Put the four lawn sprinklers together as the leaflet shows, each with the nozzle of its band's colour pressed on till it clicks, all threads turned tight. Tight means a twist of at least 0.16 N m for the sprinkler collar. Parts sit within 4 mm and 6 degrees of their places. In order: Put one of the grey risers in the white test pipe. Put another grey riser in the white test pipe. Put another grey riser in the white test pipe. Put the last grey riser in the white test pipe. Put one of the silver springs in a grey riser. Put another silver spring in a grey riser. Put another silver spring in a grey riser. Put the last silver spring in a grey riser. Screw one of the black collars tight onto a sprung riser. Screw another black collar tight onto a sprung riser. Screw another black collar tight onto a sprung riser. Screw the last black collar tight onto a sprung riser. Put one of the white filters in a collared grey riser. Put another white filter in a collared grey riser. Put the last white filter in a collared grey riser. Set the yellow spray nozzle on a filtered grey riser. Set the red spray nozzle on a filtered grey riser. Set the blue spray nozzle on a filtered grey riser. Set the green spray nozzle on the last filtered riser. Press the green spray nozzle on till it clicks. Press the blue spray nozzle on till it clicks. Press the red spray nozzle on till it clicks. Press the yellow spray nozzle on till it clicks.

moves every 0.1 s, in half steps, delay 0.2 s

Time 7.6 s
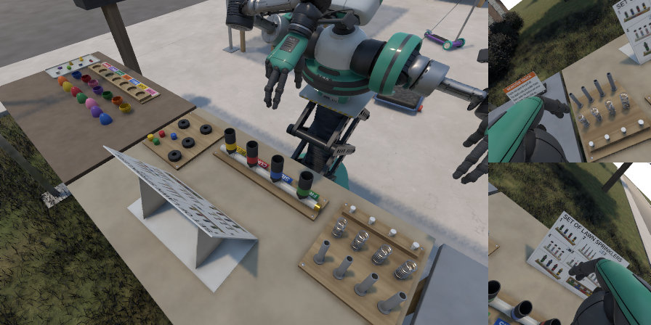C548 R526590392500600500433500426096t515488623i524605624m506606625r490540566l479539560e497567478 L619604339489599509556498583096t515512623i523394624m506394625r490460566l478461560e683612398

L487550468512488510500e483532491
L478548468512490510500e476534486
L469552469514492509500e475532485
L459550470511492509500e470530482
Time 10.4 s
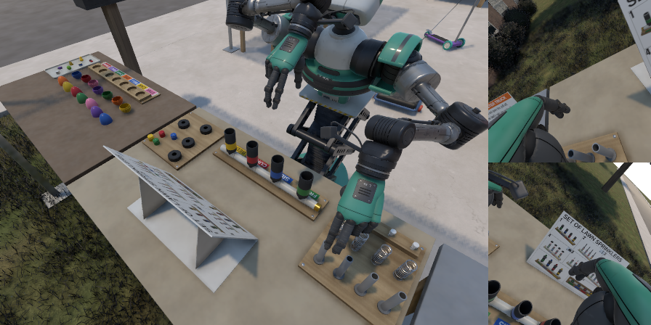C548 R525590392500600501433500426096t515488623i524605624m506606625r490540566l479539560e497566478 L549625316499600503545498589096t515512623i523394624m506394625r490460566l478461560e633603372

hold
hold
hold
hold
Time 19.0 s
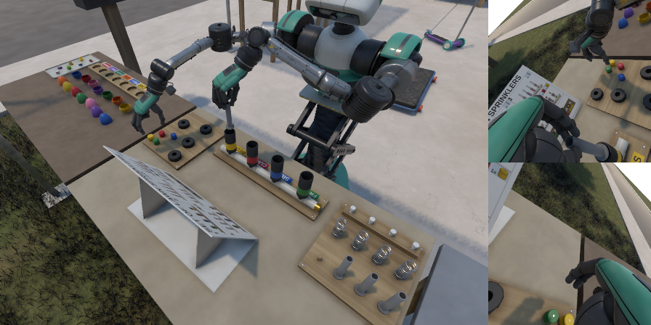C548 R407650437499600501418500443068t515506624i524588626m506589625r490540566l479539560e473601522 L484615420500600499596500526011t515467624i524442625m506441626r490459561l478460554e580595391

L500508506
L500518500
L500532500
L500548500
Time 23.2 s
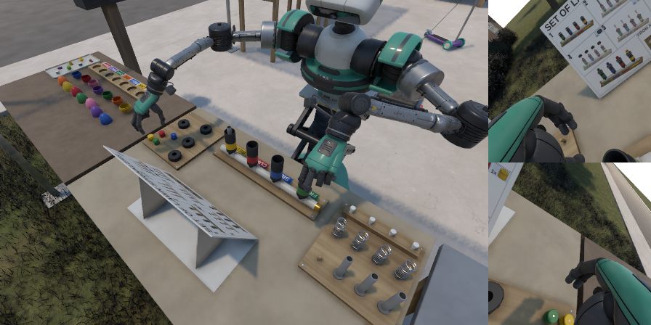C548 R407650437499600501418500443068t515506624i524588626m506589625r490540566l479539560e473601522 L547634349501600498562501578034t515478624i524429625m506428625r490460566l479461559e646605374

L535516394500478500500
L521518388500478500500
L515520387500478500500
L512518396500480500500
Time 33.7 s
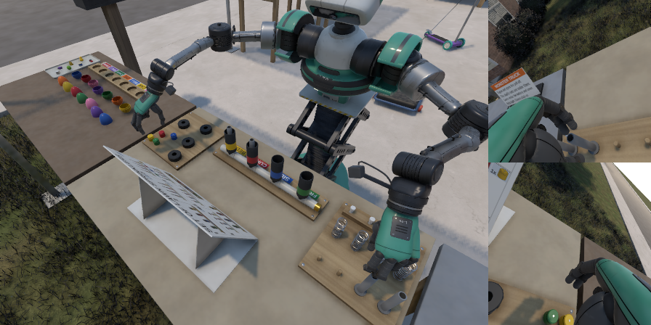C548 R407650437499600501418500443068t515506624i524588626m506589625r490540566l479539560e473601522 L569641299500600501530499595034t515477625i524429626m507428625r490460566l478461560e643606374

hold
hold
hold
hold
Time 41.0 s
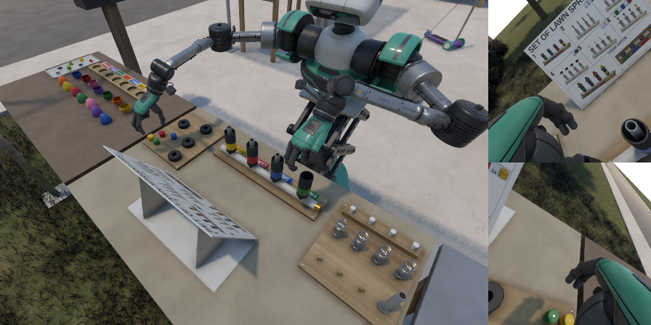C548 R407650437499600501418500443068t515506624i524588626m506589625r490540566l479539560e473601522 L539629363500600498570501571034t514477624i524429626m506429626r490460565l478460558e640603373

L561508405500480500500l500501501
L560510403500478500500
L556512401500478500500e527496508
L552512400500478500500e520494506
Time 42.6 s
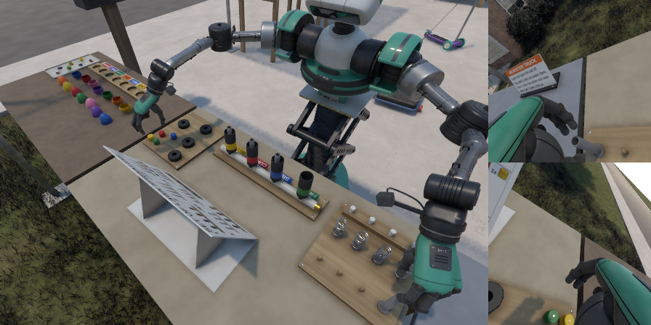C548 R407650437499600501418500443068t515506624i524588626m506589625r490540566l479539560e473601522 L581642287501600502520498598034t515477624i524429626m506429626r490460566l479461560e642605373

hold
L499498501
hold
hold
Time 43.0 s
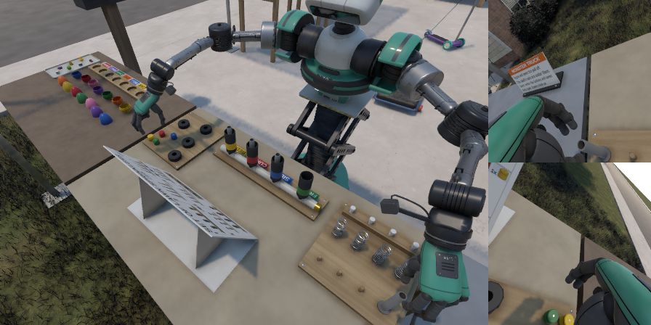C548 R407650437499600501418500443068t515506624i524588626m506589625r490540566l479539560e473601522 L581642286500600501520499598034t515477625i524429626m506429626r490460566l479461560e642605373

L500514500t500495500i500507500m500506500
L499530501
L500542500t500495500i499507500m500506500
L500538500500498500500t500495500i499507499m500506499
L500524500t500496500i500507499m500506499
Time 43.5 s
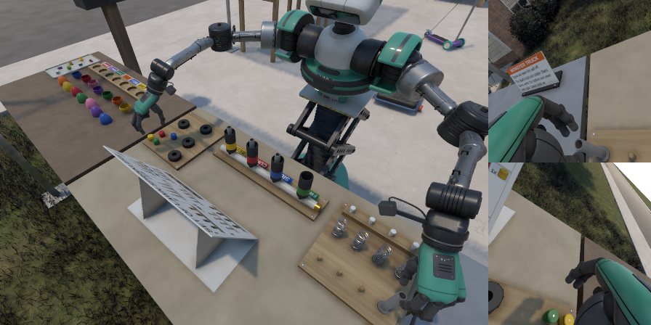C548 R407650437499600501418500443068t515506624i524588626m506589625r490540566l479539560e473601522 L581646286500600501520499598024t515473625i524434626m506434626r490460566l479461560e642607374

Lt500496500i500506500m500506500
Lt500495500i500505500m500505500
Lt500497500i500505500m500505500
Lt500498499i500502499m500501499
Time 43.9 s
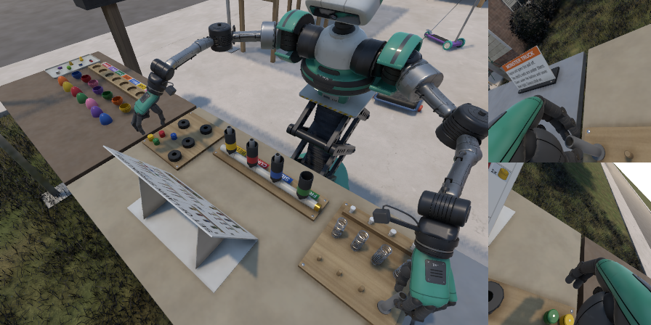C548 R407650437499600501418500443068t515506624i524588626m506589625r490540566l479539560e473601522 L581650286500600501519499598013t515469625i524442626m506440626r490460566l479461560e642608374

Lt500494498i499502499m500503498r500500498l500500498
L501496501t500493498r500500497l501500497
L501478501t500493498i499503499
L500456500r500500497l501500497
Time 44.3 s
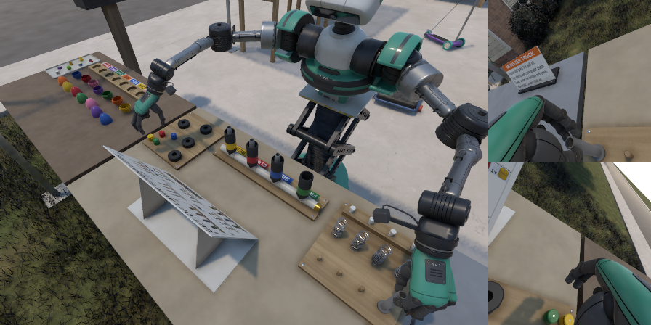C548 R407650437499600501418500443068t515506624i524588626m506589625r490540566l479539560e473601522 L581650286500600501519499598011t515469625i524443625m506441625r490460565l478461559e642608374

L500440500
L500434506501502499500
L488436531501506499500r500499498l500499499
L472442558500512500500e525482504
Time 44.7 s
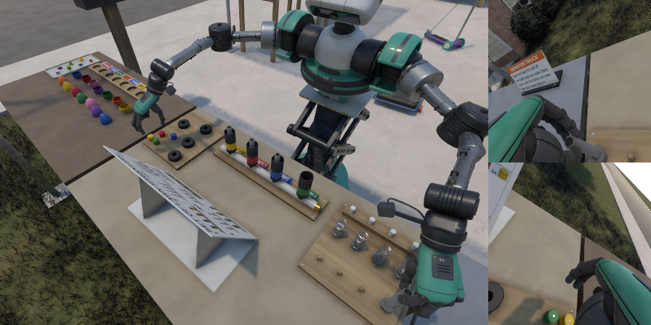C548 R407650437499600501418500443068t515506624i524588626m506589625r490540566l479539560e473601522 L581641286500600501519499598011t515468624i524443625m506441625r490460562l479461555e641605373

L463454581500516500500e534486507
L460460592500518500500e531490507
L457464598500518500500
L457468600503518500500
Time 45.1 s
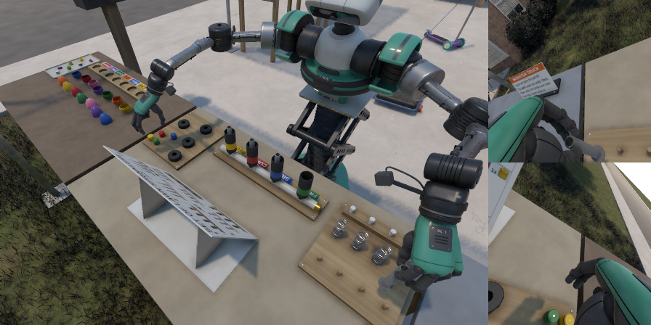C548 R407650437499600501418500443068t515506624i524588626m506589625r490540566l479539560e473600522 L575630298501600501528499596011t515468624i524443625m506441625r490459560l479460555e647602374

L454470600503518500500
L454470600503520500500
L455472602501520501500
L455472602501520501500e496488498
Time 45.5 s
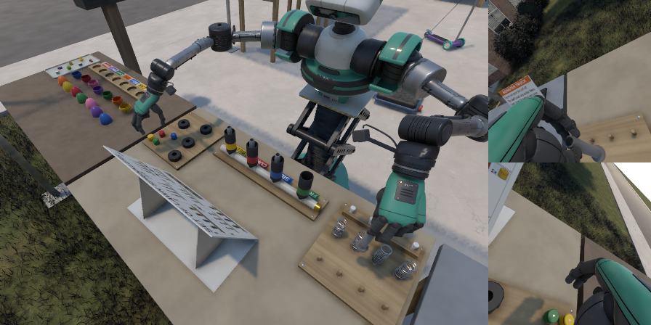C548 R407650437499600501418500443068t515506624i524588626m506589625r490540566l479539560e473601522 L566624318501600500540499592011t515468624i524443625m506441625r490459560l479460555e649601375

L455472602501518499500
L454472600501518499500
L454472600501518501500
L455476599501520501500
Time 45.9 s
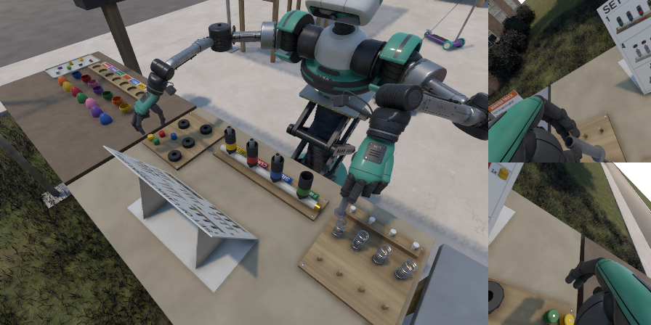C548 R407650437499600501418500443068t515506624i524588626m506589625r490540566l479539560e473601522 L556618339501600500551499586011t515468624i524443625m506441625r490459560l479460555e647599374

L457486595503518500500
L460498586501516499500
L469506567501514499500e477494496
L481508545500510500500t502494499
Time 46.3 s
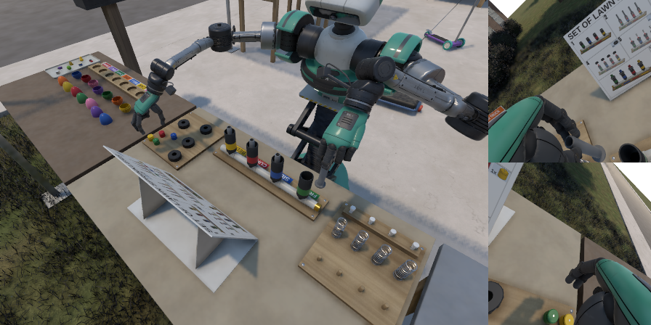C548 R407649437499600501418500443068t515506624i524588626m506589625r490540566l479539560e473601522 L547614358500600501562499578011t515468624i524443625m506441625r490459560l479460555e640599373

L492504521
L497502508
hold
hold
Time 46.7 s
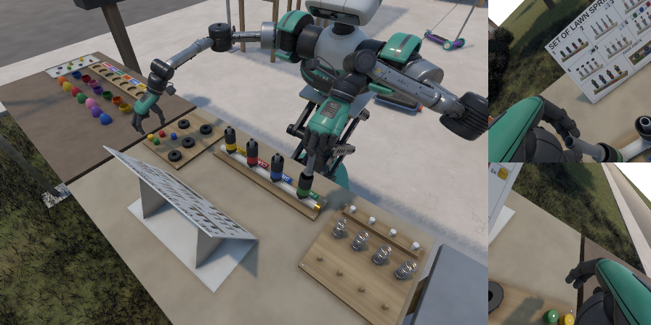C548 R407650437499600501418500443068t515506624i524588626m506589625r490540566l479539560e473601522 L543615366501600500566499575011t516468625i524443625m506441625r490459560l479460555e639598373

L500504497503500500500
L500512497
L500522497
L501532499
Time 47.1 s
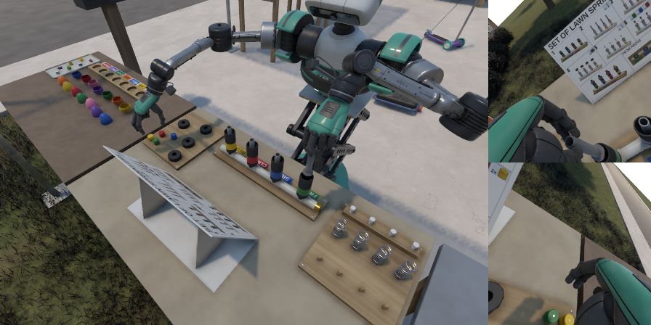C548 R407650437499600501418500443068t515506624i524588626m506589625r490540566l479539560e473601522 L543616366501600502566498575011t516468625i524443625m506441625r490459560l479460555e639598373

L501548501t500494498
L501562501
L501572501
L500574500
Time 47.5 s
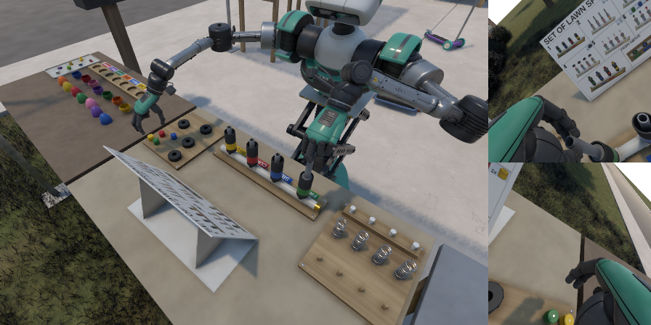C548 R407650437499600501418500443068t515506624i524588626m506589625r490540566l479539560e473601522 L543624366501600502566498575011t516468624i524443625m506441625r490459560l479460555e641602373

L500564500
L500546500
L501524501
hold
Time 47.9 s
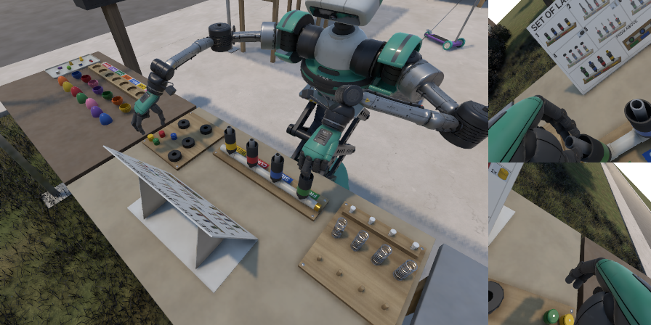C548 R407650437499600501418500443068t515506624i524588626m506589625r490540566l479539560e473601522 L543638366501600502566498575011t516468624i524443625m506441625r490459560l479460555e643607374

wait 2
L500498500t500497500i500501500m500502500
L500496500t500499500i500501500m500501500
Lt500501500i500499500m500499500
L500494500t500501500i500498500m500498500
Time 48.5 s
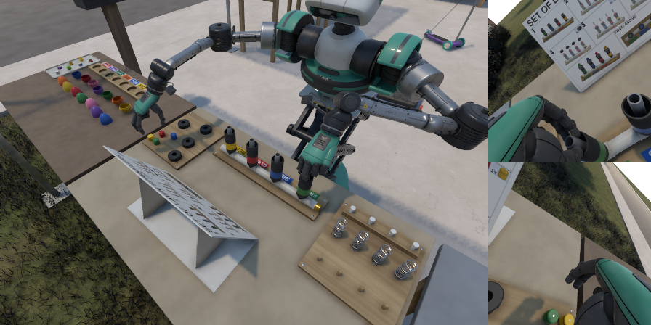C548 R407650437499600501418500443068t515506624i524588626m506589625r490540566l479539560e473601522 L543640366501600502566498575012t516469625i524443626m506441626r490459560l479460555e644607374

L500484500t500502500i500497500m500497500
L500468500t500503500i500497500m500497500
L501454501t500508500i500489500m500491500r500500502l500500502e496480498
L503450497t500513500i500485500m500486500e496478498
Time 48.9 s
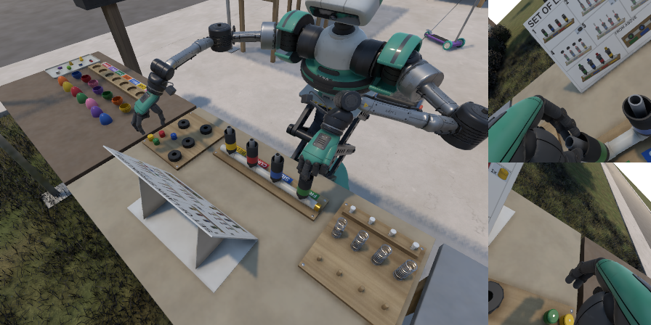C548 R407650437499600501418500443068t515506624i524588626m506589625r490540566l479539560e473601522 L543638366501600502566498575016t515470625i524440626m506439626r490459560l479460555e643606374

L519464471500494500500t500510500i500487500e513484502
L537488443500486500500t500505500r500500502l500500502
L551516423500480500500
L554536417500480500500r499500502l500500502
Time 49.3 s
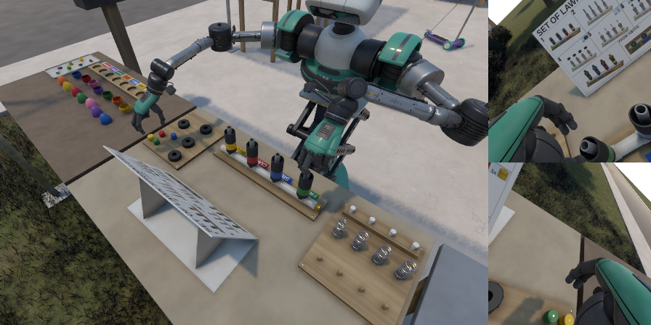C548 R407650437499600501418500443068t515506624i524588626m506589625r490540566l479539560e473601522 L546630363501600502564498577041t515482625i524426626m506425626r490459562l479460556e646603374

L554554417500478500500r499500502
L551560423500478500500
L545562431499480501500l500501501
L537556440497482500500r500501501
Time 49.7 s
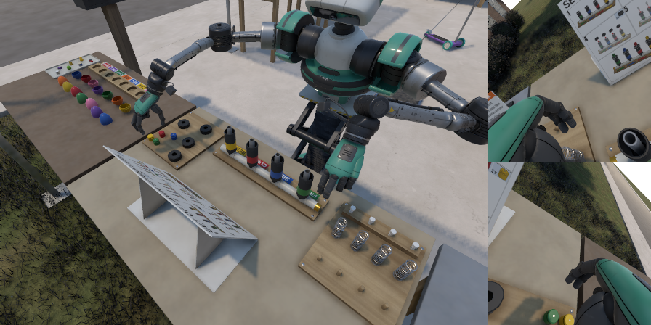C548 R407649437499600501418500443068t515506624i524588626m506589625r490540566l479539560e473601522 L557638346500600502552498585043t515482625i524425626m506424626r490459565l478460559e654606377

L527542458499488499500
L516526474500492500500l501500500
L509512489
hold
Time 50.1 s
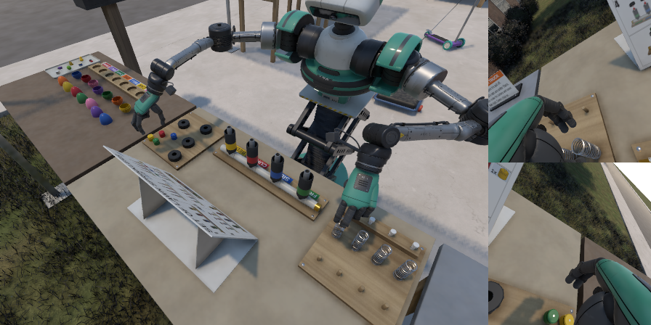C548 R407650437499600501418500443068t515506624i524588626m506589625r490540566l479539560e473601522 L564648335500600502543498590043t515482625i524425626m506424626r490460566l478461559e657607378

L500498500
hold
L500500500t500496500i500504500m500504500
L500512500499500499500t500494500i500506500m500506500
L501524501497500500500t500494500i500506500m500506500
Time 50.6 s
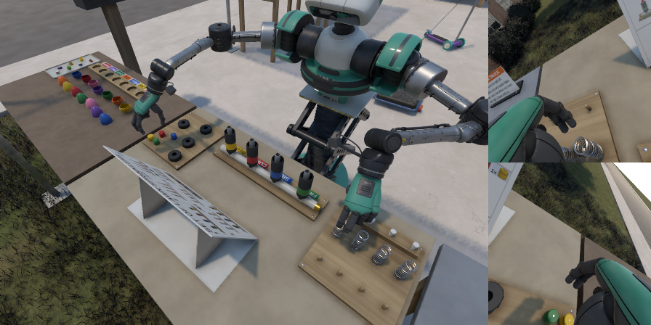C548 R407650437499600501418500443068t515506624i524588626m506589625r490540566l479539560e473601522 L564649334500600502542498591043t515482625i524425626m506424626r490460566l479461559e658607378

L499530501t500495500i500506500m500506500
L500528500t500495500i500506500m500506500e501500501
L500518500t499495500i500506500m500506500
Lt499494500i500507500m500506500
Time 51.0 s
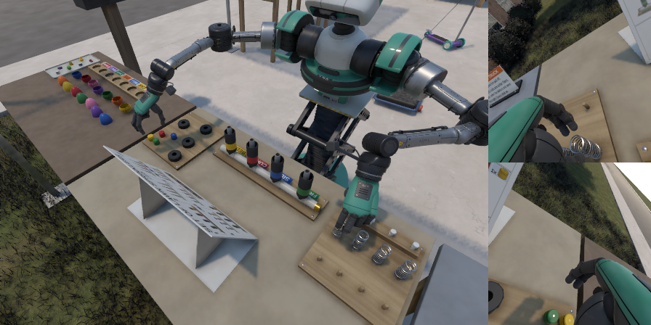C548 R407650437499600501418500443068t515506624i524588626m506589625r490540566l479539560e473601522 L564654334500600501542499591028t516476625i524432626m506432626r490460566l479461559e658608379

Lt500494500i500507500m500506500
Lt500498499i500502499m500502499
Lt501493498i499502499m500503498r500500499l500500499
Lt501492498r500500497l500500497
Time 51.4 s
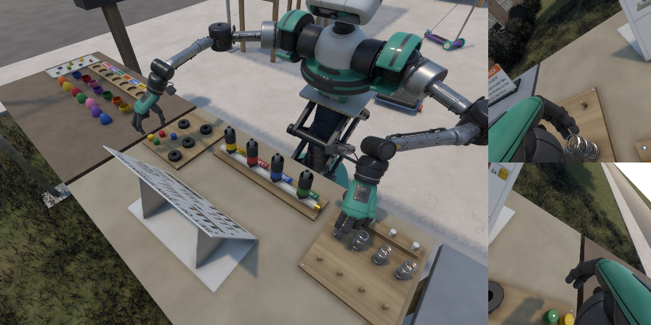C548 R407650437499600501418500443068t515506624i524588626m506589625r490540566l479539560e473600522 L564656334500600500542500591020t515473626i524439626m506437627r490460566l479461559e658608379

L500496500t501491498i499504499m500504499
L501478501r500500497
L500458500r500499497l501499498
L500440500
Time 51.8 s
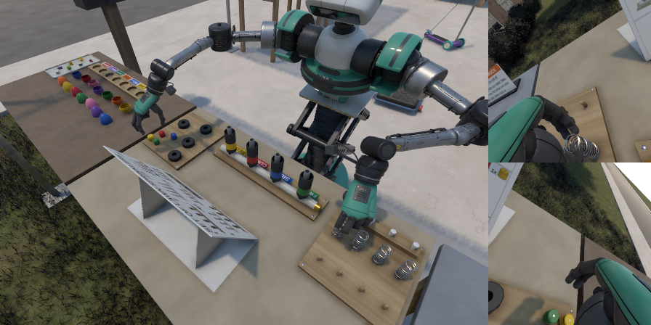C548 R407650437499600501418500443068t515506624i524588626m506589625r490540566l479539560e473601522 L564655334500600501542499591020t515472625i524438626m506437626r490460563l478461557e658608379

L497432503
L482424519500506500500
L466424537500514500500
L451424553500520500500
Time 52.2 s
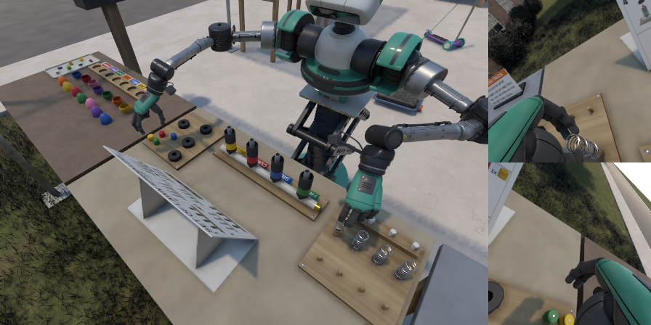C548 R407650437499600501418500443068t515506624i524588626m506589625r490540566l479539560e473600522 L564643334500600500542500591020t515472625i524438626m506437626r490459561l479460555e657605378

L447426560501520499500e455480484
L443426564501522499500e450476484
L441428566500522500500
L437434567500522500500
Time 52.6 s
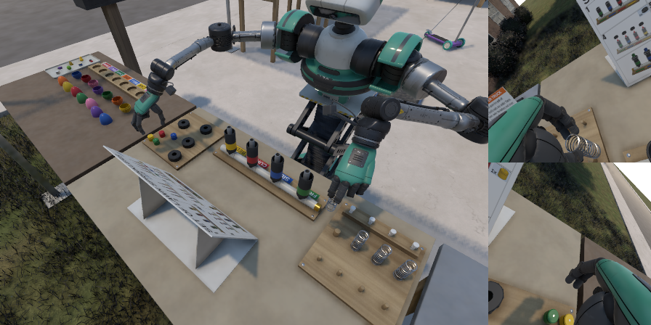C548 R407650437499600501418500443068t515506624i524588626m506589625r490540566l479539560e473601522 L554628345500600501553499585019t515472625i524438626m506437626r490459561l479460555e648602375

L435444571500522500500
L429462577500524500500
L426476579500524500500e431484496
L425488581500522500500e429486500
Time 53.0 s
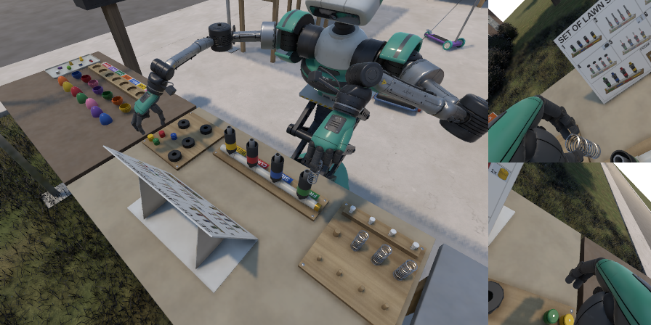C548 R407650437499600501418500443068t515506624i524588626m506589625r490540566l479539560e473601522 L541615359501600500566499575019t515472625i524438626m506437626r490459561l479460555e634598372

L425492584501522501500e425490504
L425496584501522501500e428494507
L425500584501522501500e426492512
L424498582500522500500
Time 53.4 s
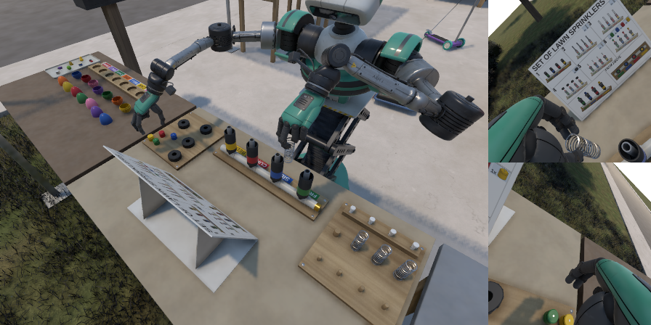C548 R407649437499600501418500443068t515506624i524588626m506589625r490540566l479539560e473601522 L525612376501600501578499563019t515472625i524438626m506437626r490459561l479460555e619596373

L425500584500522500500
L425502584500522503500
L425504584500522503500
L424506582501522501500e427492536
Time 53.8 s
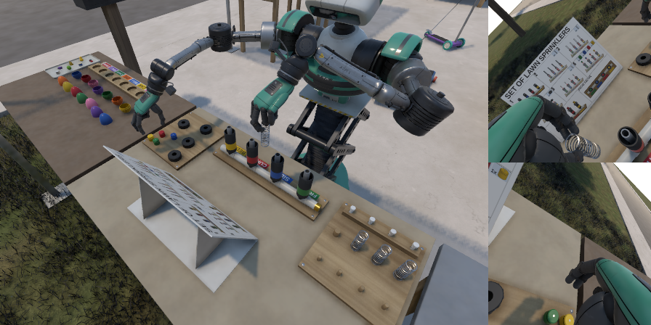C548 R407650437499600501418500443068t515506624i524588626m506589625r490540566l479539560e473601522 L509613393501600501587499550019t515472625i524438626m506437626r490459561l479460555e603595377

L425506581501522501500
L428508578500522503500
L435510571499520501500
L451508553500514500500
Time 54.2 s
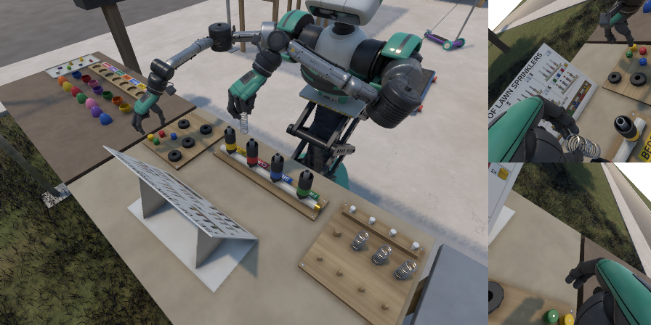C548 R407650437499600501418500443068t515506624i524588626m506589625r490540566l479539560e473601522 L493614410501600501594499535019t515472625i524438626m506437626r490459561l479460555e587593385

L468506536501508501500
L485504516500504503500
L497502506
hold
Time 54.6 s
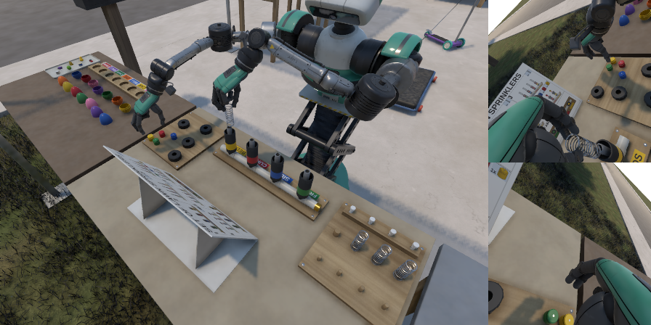C548 R407650437499600501418500443068t515506624i524588626m506589625r490540566l479539560e473601522 L483616420501600501596499527019t515472625i524438626m506437626r490459561l479460555e580594391

hold
L501504501499500501500
L503510503496502501500
L501522501496502501500t500493499m500505498r500499499l500500499
